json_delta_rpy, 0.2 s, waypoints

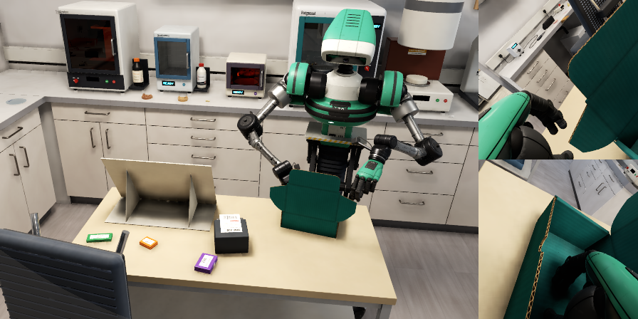R 469 -77 856, 0 0 -100, 29 96 0, 33, tips 16 26 123, 23 75 124, 6 74 124, -10 40 65, -21 40 58. L 550 113 1041, 17 -7 -98, -91 37 -18, 29, tips 15 -24 124, 24 -68 125, 6 -69 125, -10 -40 66, -21 -39 60. Base. Camera 1912 16 1818, -87 -22 -45, -26 96 3

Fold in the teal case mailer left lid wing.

{"right": {"position": {"x": -3.2, "y": -6.4, "z": -19.3}, "rotation": {"roll": -1.7, "pitch": 0.8, "yaw": 0.1}, "grip": 0.42, "thumb": {"thumb_x": -1.0, "thumb_y": -6.3, "thumb_z": 1.4}, "index": {"index_x": -0.1, "index_y": -0.3, "index_z": 0.9}, "middle": {"middle_x": 0.0, "middle_y": 1.4, "middle_z": 0.8}, "ring": {"ring_x": -0.1, "ring_y": 0.4, "ring_z": -0.4}, "little": {"little_x": 0.3, "little_y": 0.0, "little_z": -0.3}}, "left": {"position": {"x": 2.7, "y": -0.9, "z": -37.0}, "rotation": {"roll": 0.3, "pitch": -0.1, "yaw": -0.1}, "grip": 0.31, "thumb": {"thumb_x": 0.1, "thumb_y": -0.3, "thumb_z": 0.2}, "index": {"index_x": -0.1, "index_y": 0.4, "index_z": -0.1}, "ring": {"ring_x": -0.1, "ring_y": 0.1, "ring_z": 0.4}, "little": {"little_x": 0.0, "little_y": -0.4, "little_z": -0.5}}}
